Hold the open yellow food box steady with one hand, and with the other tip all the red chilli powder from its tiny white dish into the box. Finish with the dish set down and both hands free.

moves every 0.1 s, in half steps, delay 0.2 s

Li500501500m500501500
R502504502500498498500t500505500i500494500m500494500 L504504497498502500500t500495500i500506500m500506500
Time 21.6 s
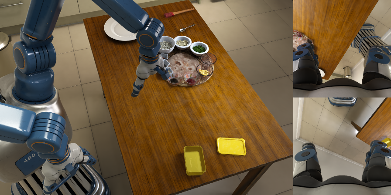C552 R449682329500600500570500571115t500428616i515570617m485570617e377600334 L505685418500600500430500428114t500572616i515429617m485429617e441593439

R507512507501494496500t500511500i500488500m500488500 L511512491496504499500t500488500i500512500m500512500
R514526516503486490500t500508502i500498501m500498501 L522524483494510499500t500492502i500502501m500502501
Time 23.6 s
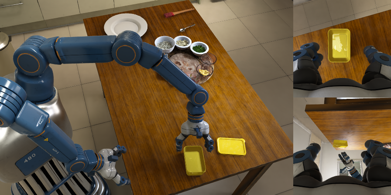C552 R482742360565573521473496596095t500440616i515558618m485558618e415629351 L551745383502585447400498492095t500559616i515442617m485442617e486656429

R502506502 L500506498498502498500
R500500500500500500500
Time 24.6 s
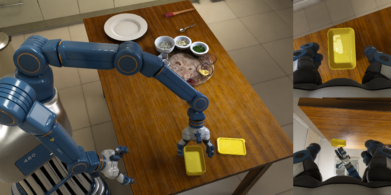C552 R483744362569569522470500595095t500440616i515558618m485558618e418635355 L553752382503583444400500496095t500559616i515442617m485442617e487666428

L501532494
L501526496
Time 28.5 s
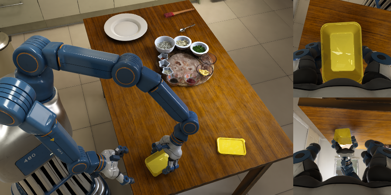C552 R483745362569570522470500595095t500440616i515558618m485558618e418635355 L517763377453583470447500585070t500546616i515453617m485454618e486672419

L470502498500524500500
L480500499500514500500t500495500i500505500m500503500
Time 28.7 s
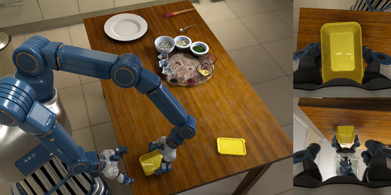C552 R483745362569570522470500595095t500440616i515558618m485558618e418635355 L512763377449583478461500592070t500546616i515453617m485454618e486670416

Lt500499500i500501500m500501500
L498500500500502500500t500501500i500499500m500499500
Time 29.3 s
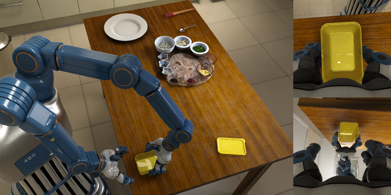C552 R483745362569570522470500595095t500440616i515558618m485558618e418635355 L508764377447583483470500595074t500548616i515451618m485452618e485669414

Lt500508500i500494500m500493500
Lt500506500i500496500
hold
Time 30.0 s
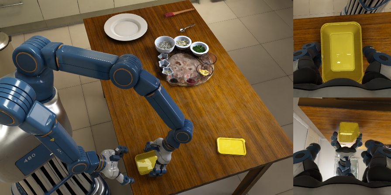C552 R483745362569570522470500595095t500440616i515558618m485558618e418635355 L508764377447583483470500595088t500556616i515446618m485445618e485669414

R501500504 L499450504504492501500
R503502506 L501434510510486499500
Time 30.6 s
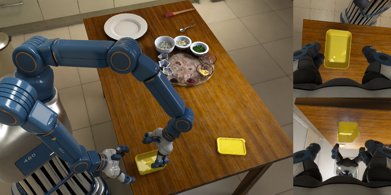C552 R484745363569570522470500595095t500440616i515558618m485558618e418635356 L509747381450585484454490588088t500556616i515445618m485445618e484653417

R507502507 L506476598538430501500t500489500i500511500m500511500
R507504507 L507488602536428499500t500489500i500511500m500511500
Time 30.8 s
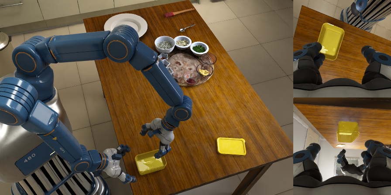C552 R485746364569569522470500595095t500440616i515558618m485558618e419636356 L509741389454587484434479572081t500553616i515449618m485449618e483643420

R505504507 L507496604534426498500t500488500i500512500m500512500
R505502507 L507500606534426498500t500488500i500512500m500512500
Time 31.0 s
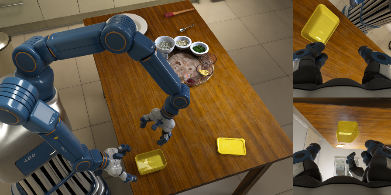C552 R486746364569570522470500595095t500440616i515558618m485558618e419636357 L510739400459590485418470548069t500546616i515455618m485455618e481637424

R505502505 L507500606533426498500t500488500i500513500m500513500
R505502505 L507500604529426498500t500487500i500513500m500513500
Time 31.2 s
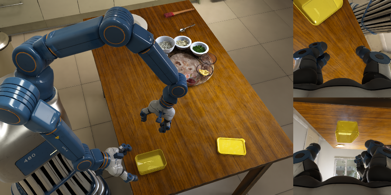C552 R487746365568570522470500595095t500440616i515558618m485558618e419637357 L511739412463592486408466518056t500540616i515461618m485461618e479632427

R505502507 L507500604527424495500t500487500i500513500m500513500
R507502507 L507500604527424495500t500491500i500509500m500509500
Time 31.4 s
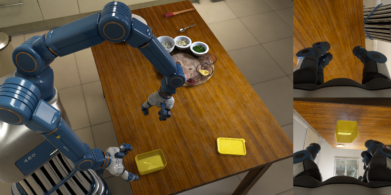C552 R487747365568570522470500595095t500440616i515558618m485558618e420637358 L511739423468594487407467487043t500534616i515467618m485467618e478630430

R507502507 L507500604523424497500t500495498i500505498m500505498
R505504507 L507502604521422495500t500497499i500503499m500503499
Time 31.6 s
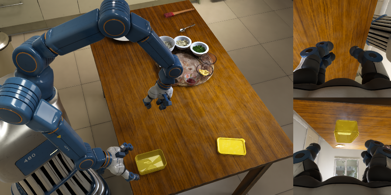C552 R488747366569570522470500595095t500440616i515558618m485558618e420638358 L512739435474596488414471457030t500526617i515474618m485474618e477628433

R505504507 L507502606521422495500t500497499i500503499m500503499
R505502507 L507502606519422494500t500494498i500505499m500505499
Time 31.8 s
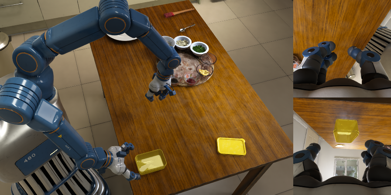C552 R489747367569569522470500595095t500440616i515558618m485558618e420639359 L513739444477597489426475437024t500524616i515477618m485477618e477628436

R505502507 L507502604515422494500t500491496i500508497m500508497
R507502507 L505502603513422494500t500499501i500502501m500503501
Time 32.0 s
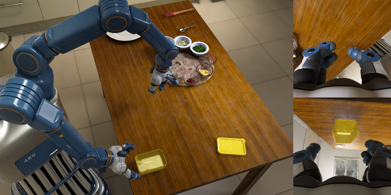C552 R489748367569570522470500595095t500440616i515558618m485558618e420639359 L514739455482598490448482416022t500523615i515478617m485478617e477628439

R507502507 L505504603511420493500t500499500i500501500m500501500
R505502507 L507504604509420491500t500503503i500499502m500499502
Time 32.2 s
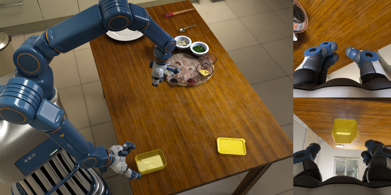C552 R490748368568570522470500595095t500440616i515558618m485558618e421640359 L514740470489599492483490402012t500517614i515482616m485482616e477629443

R505502507 L507506604507420491500
R505502507 L507510604505420491500t500502501
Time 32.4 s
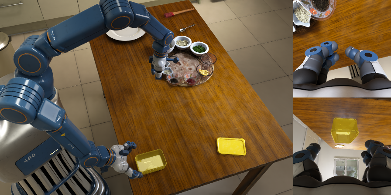C552 R491748369569570522470500595095t500440616i515558618m485558618e421640360 L515740479492599492506493400013t500518615i515482617m485482617e477632447

R505504507 L507512604503420490500
R505504507 L505516603499420490500
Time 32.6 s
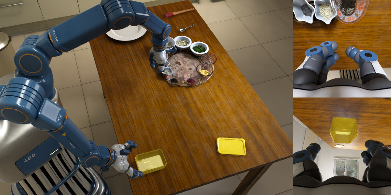C552 R492749370569569522470500595095t500440616i515558618m485558618e421641360 L516741493499600494543495410015t500520616i515482618m485482618e478635451

R507502505 L505520601497420490500
R507502505 L505524599497422490500
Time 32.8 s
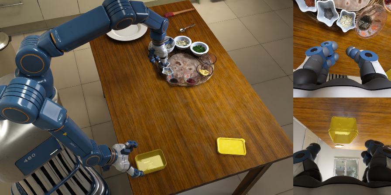C552 R492749370569569522470500595095t500440616i515558618m485558618e421641361 L517742502503600495563494422016t500520616i515482618m485482618e478640456

R505502505 L505526587497430490500
R503502504 L505526571495440489500
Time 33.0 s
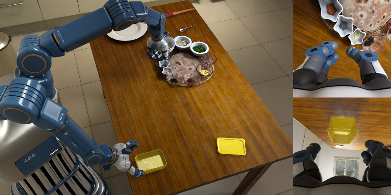C552 R493750371569570522470500595095t500440616i515558618m485558618e422642361 L517745516509599496587490452016t500520616i515482618m485482618e478646463

R501502504 L504520551497456492500
R502500502 L502514531499474496500
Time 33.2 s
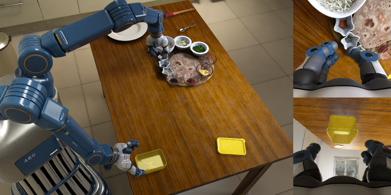C552 R494750372569570522470500595095t500440616i515558618m485558618e422643362 L518747523513599497595487471016t500520616i515482618m485482618e477652469

L502506514498488498500
L499500504
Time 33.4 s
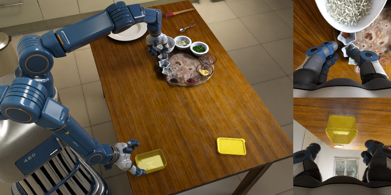C552 R494750372569570522470500595095t500440616i515558618m485558618e422643362 L518750530517599499598483490016t500520616i515482618m485482618e475657473

hold
hold
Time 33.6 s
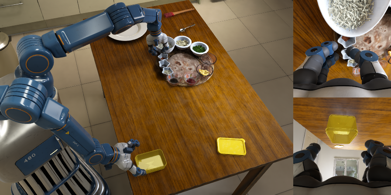C552 R494750372569570522470500595095t500440616i515558618m485558618e422643362 L518751531517598498598483494016t500520616i515482618m485482618e475659474

R502508500 L502506500
R504518501 L502514502
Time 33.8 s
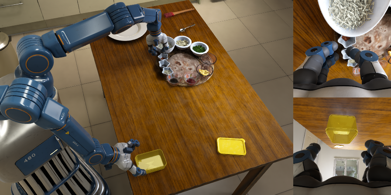C552 R494750372569570522470500595095t500440616i515558618m485558618e422643362 L518751531517598499598483494016t500520616i515482618m485482618e475659474

R508530501 L501522504
R512538504 L505528505
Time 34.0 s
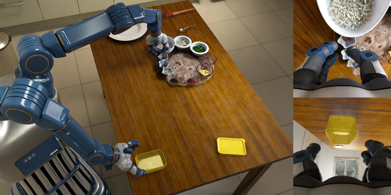C552 R494751372569570522470500595095t500440616i515558618m485558618e422644362 L519751531517598499598483494016t500520616i515482618m485482618e475659474

R512538504 L503530504
R510532503 L503528504
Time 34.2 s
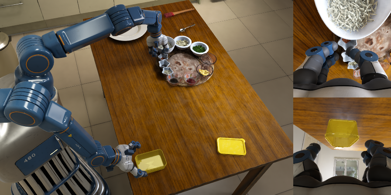C552 R495755372568570522470500595096t500440616i515558618m485558618e423647362 L519754532517598499598483494016t500520616i515482618m485482618e475662475

R508526501 L503522504
R506522501 L501518504
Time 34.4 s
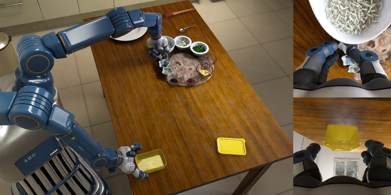C552 R497759373569570522470500595096t500440616i515558618m485558618e424652362 L519758532517599499598483494016t500520616i515482618m485482618e474665476

R504516501 L502514502
R502510500 L502508502
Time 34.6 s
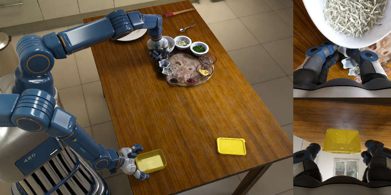C552 R498762373568570522470500595096t500440616i515558618m485558618e425655362 L520760533517599498598483493016t500520616i515482618m485482618e474668477

hold
hold
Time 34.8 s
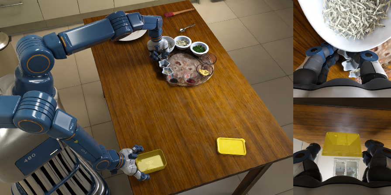C552 R498764373568570522470500595096t500440616i515558618m485558618e425657362 L520762533517598499598483493016t500520616i515482618m485482618e473670477

Rt500503500i500498500m500498500 L500500500t500498500i500504499m500504499
Rt500508500i500492500m500492500 Lt500495500i500506500m500506500
Rt500512500i500489500m500489500
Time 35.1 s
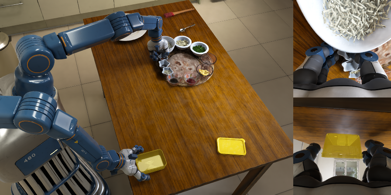C552 R498764373569570522470500595096t500440616i515558618m485558618e425658362 L520762533517598499598483494016t500520616i515482618m485482618e473671477

Rt500511500i500489500m500489500 Lt500495500i500507503m500507503
Rt500502500i500499500m500499500 Lt500495500i500507501m500507501
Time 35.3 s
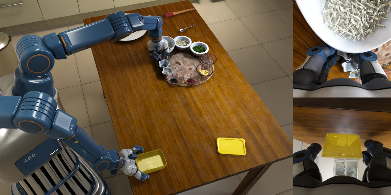C552 R498764373569570522470500595088t500444616i515555618m485555618e425658362 L520762533517598499598483494011t500518616i515485618m485484618e473671477

Rt500506500i500496500m500496500 Lt500495500i500507500m500507500
Rt500503500i500496500m500496500 L500500500t500495500i500507497m500508497
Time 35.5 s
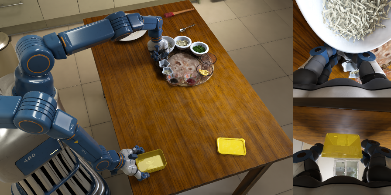C552 R498764373569570522470500595075t500451616i515549618m485549618e425658362 L520762533517598499598483494006t500515616i515486621m485486621e473671477

Rt500504500i500497500m500497500 Lt500495500
Rt500507500i500494500m500494500 Lt500498498i500502499m500502499
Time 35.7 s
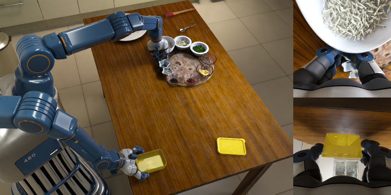C552 R498764373569570522470500595075t500452616i515549618m485549618e425658362 L520762533517598499598483494000t500513616i515490620m485490620e473671477

Rt500511498i500492499m500491499 Lt500496496i500504498m500504498
Lt500494495i500506497m500506497
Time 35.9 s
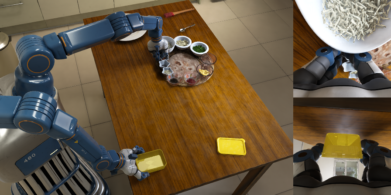C552 R498764373569570522470500595072t500453616i515547618m485548618e425658362 L520762533517598499598483494000t500511616i515493619m485493619e473671477

Rt500511498i500491499m500489499 Li500507497
Rt500509499i500493499m500491499 L500500500
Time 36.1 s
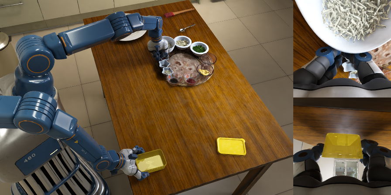C552 R498764373569570522470500595070t500454616i515546618m485547618e425658362 L520762533517598499598483494000t500510615i515493619m485493619e473671477

Rt500507500i500494500m500493500
Rt500506500i500495500m500494500 L500500500t500493496i499506497m500506497
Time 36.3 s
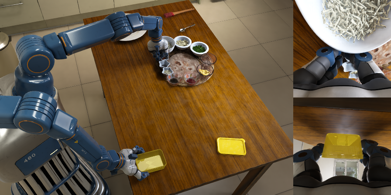C552 R498764373569570522470500595070t500454615i515546617m485547617e425658362 L520762533517598499598483494000t500510615i516494618m485494619e473671477

Rt500505500i500496500
Lt500490496i499508496m501507496
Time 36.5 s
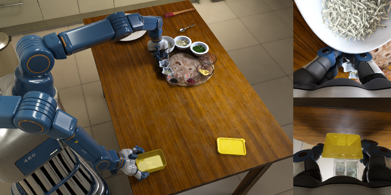C552 R498764373569570522470500595070t500454616i515546617m485547617e425658362 L520762533517598499598483494000t500510615i516495618m485495618e473671477

Lm501507496
Lt500490495i499508495
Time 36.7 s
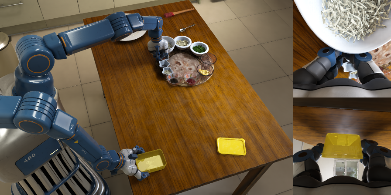C552 R498764373569570522470500595071t500454616i515546617m485547618e425658362 L520762533517598499598483494000t500510615i516495618m484495618e473671477

L500496500t500490494i499509495m501509495
R500500500t500506500 L500492498i499510494
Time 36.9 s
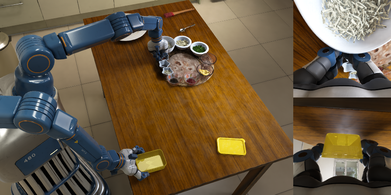C552 R498764373569570522470500595071t500454616i515546617m485547618e425658362 L520762533517598499598483494000t500508615i516495618m484494619e473671477

L499484494m501510494
L499480492
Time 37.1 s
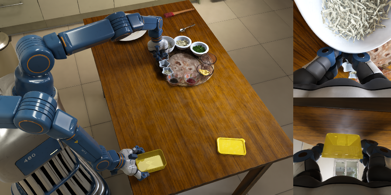C552 R498764373569570522470500595071t500454616i515546617m485547618e425658362 L520762533517598499598483494000t500508615i516494619m484494619e473671477

L499476492
L497472494t500490494i498511494m501510494
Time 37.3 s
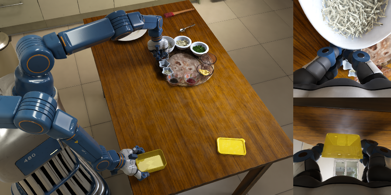C552 R498764373569570522470500595071t500454616i515546617m485547618e425658362 L520760532517598499598483494000t500508615i516494619m484494619e474669477

Rt500507499 L495468491
L493462491e506462481
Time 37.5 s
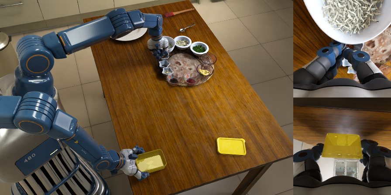C552 R498764373569570522470500595071t500454616i515546617m485547618e425658362 L520757531517598499598483494000t500508615i516494619m484494619e474666476

L491458491e507460479
Ri500495500 L489458489
